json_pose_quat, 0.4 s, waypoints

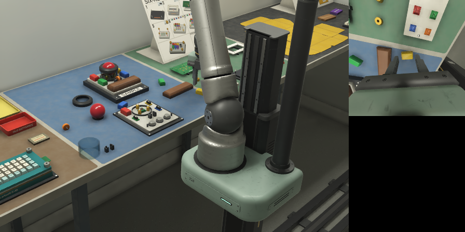R -266 -363 44, 0 0 -100, -30 95 0, 45. Base. Camera 1028 763 883, -62 -61 -50, -71 70 3
{"arm": {"position": [-0.266, -0.363, 0.044], "rotation": [0.001, -0.151, 0.989, 0.000], "gripper": 0.045}, "base": [0.000, 0.000, 0.000]}

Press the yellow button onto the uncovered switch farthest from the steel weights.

{"arm": {"position": [-0.264, -0.363, 0.039], "rotation": [0.001, -0.147, 0.989, 0.000], "gripper": 0.049}}
